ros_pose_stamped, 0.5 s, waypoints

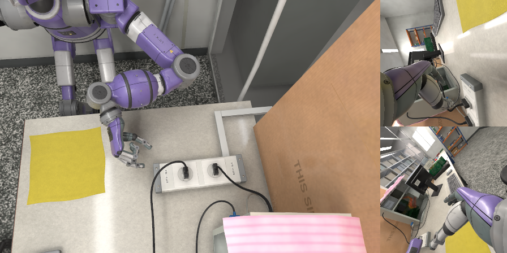R 544 -129 271, 14 96 -25, 94 -21 -26, 96, tips 15 -12 123, 21 106 124, 4 106 125, -13 107 122. L 570 253 119, 37 83 -43, -91 41 0, 29, tips 15 -16 125, 15 -78 126, 6 -44 74, -10 -40 66. Camera 852 292 958, -39 13 -91, 14 99 8
right_pose: {position: {x: 0.5436, y: -0.1287, z: 0.2709}, orientation: {x: -0.665, y: -0.430, z: -0.403, w: 0.460}}
right_gripper: {position: 0.0960}
right_thumb: {thumb_x: 0.0149, thumb_y: -0.0120, thumb_z: 0.1231}
right_index: {index_x: 0.0211, index_y: 0.1056, index_z: 0.1242}
right_middle: {middle_x: 0.0039, middle_y: 0.1063, middle_z: 0.1253}
right_ring: {ring_x: -0.0126, ring_y: 0.1067, ring_z: 0.1216}
left_pose: {position: {x: 0.5704, y: 0.2534, z: 0.1194}, orientation: {x: -0.460, y: 0.708, z: 0.292, w: 0.449}}
left_gripper: {position: 0.0294}
left_thumb: {thumb_x: 0.0148, thumb_y: -0.0163, thumb_z: 0.1248}
left_index: {index_x: 0.0149, index_y: -0.0776, index_z: 0.1257}
left_middle: {middle_x: 0.0064, middle_y: -0.0438, middle_z: 0.0743}
left_ring: {ring_x: -0.0100, ring_y: -0.0405, ring_z: 0.0656}

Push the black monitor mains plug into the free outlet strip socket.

finished: true
